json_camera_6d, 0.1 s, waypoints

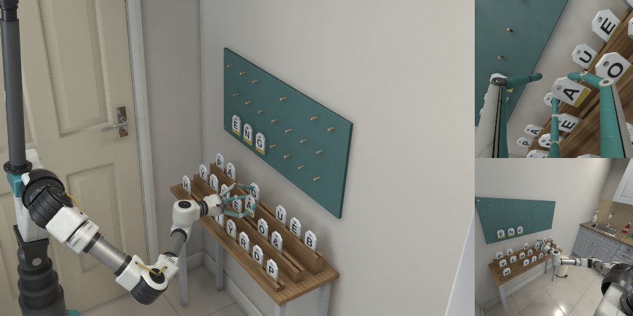R 48 149 2340, 84 -17 52, -11 88 47, 64, tips 0 -35 200, 33 22 200, -33 23 200. Base. Camera 1536, 1 -85 -52
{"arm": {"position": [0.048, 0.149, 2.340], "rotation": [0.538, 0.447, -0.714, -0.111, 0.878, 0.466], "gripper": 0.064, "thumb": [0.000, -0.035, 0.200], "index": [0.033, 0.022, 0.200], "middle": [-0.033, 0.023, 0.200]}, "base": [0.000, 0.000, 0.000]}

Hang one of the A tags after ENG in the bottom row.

{"arm": {"position": [0.062, 0.048, 2.308], "rotation": [0.536, 0.446, -0.717, -0.104, 0.877, 0.469], "gripper": 0.047, "thumb": [0.000, -0.035, 0.200], "index": [0.028, 0.019, 0.200], "middle": [-0.027, 0.019, 0.199]}, "base": [0.000, 0.000, 0.000]}
